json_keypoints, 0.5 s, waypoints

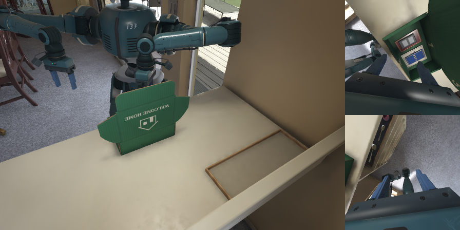R 355 -174 143, 9 2 -100, -3 -100 -3, 70. L 350 196 153, 10 0 -100, 100 1 10, 81. Base. Camera 986 434 646, -73 -15 -66, -22 97 3
{"right": {"points": [344.1, -176.6, 262.0, 356.4, -128.9, 143.6, 353.6, -218.9, 141.4]}, "left": {"points": [338.4, 195.4, 272.2, 400.4, 196.1, 157.6, 299.6, 195.4, 147.8]}, "base": [0.0, 0.0, 0.000]}

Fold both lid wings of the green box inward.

{"right": {"points": [344.0, -177.0, 262.0, 356.3, -129.3, 143.7, 353.5, -219.2, 141.4]}, "left": {"points": [338.2, 194.9, 272.3, 400.3, 195.8, 157.8, 299.4, 195.1, 148.0]}, "base": [1.4, -70.8, 0.266]}
